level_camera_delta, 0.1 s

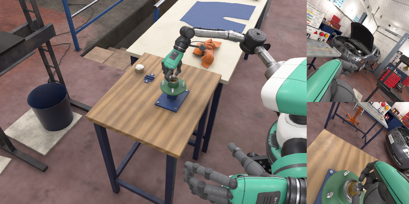R 82 781 926, 0 100 1, -67 0 -74, 18, tips 16 24 107, 17 70 108, 7 43 74, -10 40 65, -21 39 59. L 112 440 274, -55 25 80, 84 17 52, 96, tips 15 12 123, 21 -106 124, 4 -106 125, -13 -107 122, -28 -104 102. Base. Camera 1763, -1 71 70, 100 1 0

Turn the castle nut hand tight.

R499500498499447500501t500500500i500500500m500500500r500500501l500500500 L499500500
